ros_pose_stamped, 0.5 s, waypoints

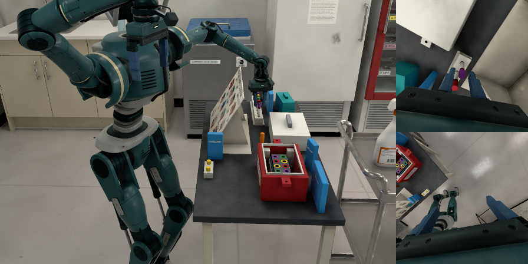R 345 -335 571, 0 0 -100, 0 -100 0, 110. L 307 591 110, -1 0 -100, -77 -64 0, 32. Base. Camera 915 -1107 880, -44 77 -46, 88 48 -2
right_pose: {position: {x: 0.3447, y: -0.3350, z: 0.5708}, orientation: {x: -1.000, y: 0.000, z: 0.000, w: 0.000}}
right_gripper: {position: 0.1100}
left_pose: {position: {x: 0.3070, y: 0.5907, z: 0.1102}, orientation: {x: 0.906, y: -0.422, z: -0.005, w: 0.000}}
left_gripper: {position: 0.0320}
base: {forward: 0.0000, left: 0.0000, turn_left: 0.000}

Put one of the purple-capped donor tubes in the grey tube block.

right_pose: {position: {x: 0.3450, y: -0.3350, z: 0.5710}, orientation: {x: -1.000, y: 0.000, z: 0.000, w: 0.000}}
left_pose: {position: {x: 0.3070, y: 0.5907, z: 0.1102}, orientation: {x: 0.905, y: -0.426, z: 0.002, w: -0.001}}
left_gripper: {position: 0.0180}
base: {forward: -0.0003, left: 0.0002, turn_left: 0.000}
